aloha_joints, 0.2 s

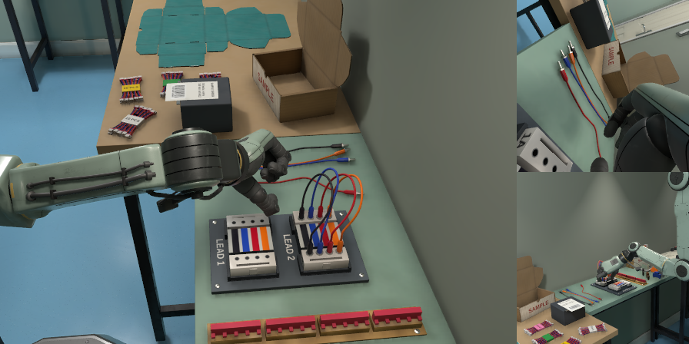R joints 5 -11 114 46 -71 -101, 512 110 63, 58 5 -81, 11 98 14, 18, tips 22 30 129, 23 83 130, 8 52 89, -13 48 80. Torso joints 676. Base. Camera 416 -525 633, 8 77 -64, 100 -9 1
[0.085, -0.186, 1.983, 0.799, -1.232, -1.767, 0.16, 0.022, 0.030, 0.129, 0.023, 0.083, 0.130, 0.008, 0.052, 0.089, -0.013, 0.048, 0.080, 0.676, 0.000, 0.000, 0.000]

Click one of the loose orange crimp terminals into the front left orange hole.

[0.027, -0.166, 1.977, 0.735, -1.237, -1.553, 0.16, 0.022, 0.030, 0.129, 0.023, 0.083, 0.130, 0.008, 0.052, 0.089, -0.013, 0.048, 0.080, 0.676, 0.000, 0.000, 0.000]
